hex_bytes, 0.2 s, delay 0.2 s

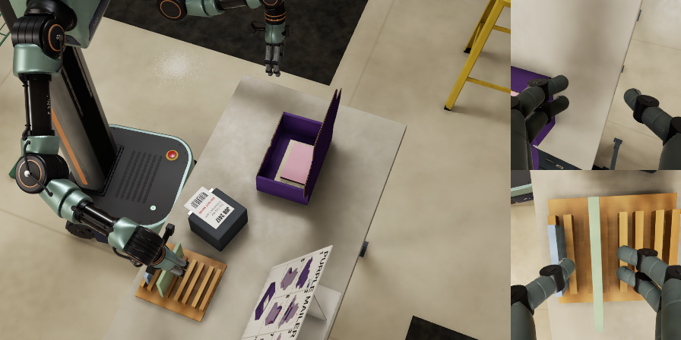R -273 1679 723, 9 97 22, 92 0 -38, 42, tips 0 -30 146, 12 29 147, -12 29 147. L 13 1659 1350, 2 94 -33, 27 31 91, 56, tips 0 37 146, 12 -35 147, -12 -35 147. Base. Camera 1767, -3 86 51, 100 3 0

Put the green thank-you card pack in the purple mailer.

800800800800800800CC88008348008007CF8008007CE8008008008008008008008FB800800800800800800800800800800800800
